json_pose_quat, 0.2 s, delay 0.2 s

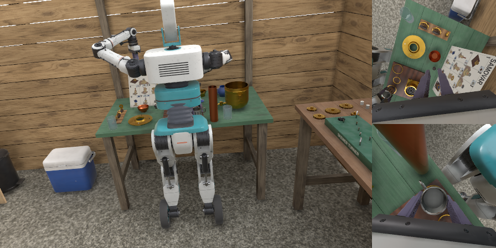R 208 -110 799, -19 -18 -96, -69 73 0, 71. L 461 299 1096, 0 0 -100, 87 49 0, 24. Base. Camera -1606 -91 1619, 89 3 -45, -1 -100 -10
{"right": {"position": [0.208, -0.110, 0.799], "rotation": [0.124, 0.366, -0.921, 0.050], "gripper": 0.071}, "left": {"position": [0.461, 0.299, 1.096], "rotation": [0.001, 0.503, 0.864, 0.000], "gripper": 0.024}, "base": [0.000, 0.000, 0.000]}

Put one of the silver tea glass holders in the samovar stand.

{"right": {"position": [0.209, -0.111, 0.793], "rotation": [0.123, 0.372, -0.919, 0.050], "gripper": 0.065}}
